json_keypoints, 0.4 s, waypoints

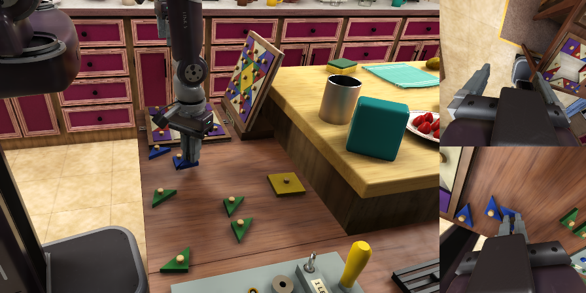R 353 -226 52, 1 0 -100, 57 -82 1, 12. L 450 282 196, 1 0 -100, 0 -100 0, 94. Base. Camera 132 -820 502, 37 74 -55, 91 -42 5
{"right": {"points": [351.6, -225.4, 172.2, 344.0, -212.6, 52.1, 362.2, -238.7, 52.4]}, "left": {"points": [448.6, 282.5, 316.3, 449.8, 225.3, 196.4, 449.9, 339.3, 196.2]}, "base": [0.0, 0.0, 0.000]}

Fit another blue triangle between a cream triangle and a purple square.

{"right": {"points": [402.4, -94.0, 193.1, 398.5, -86.1, 73.0, 408.6, -103.4, 73.2]}, "left": {"points": [448.7, 283.3, 316.1, 449.8, 225.9, 196.3, 449.9, 339.9, 196.0]}, "base": [-0.2, 0.0, 0.000]}
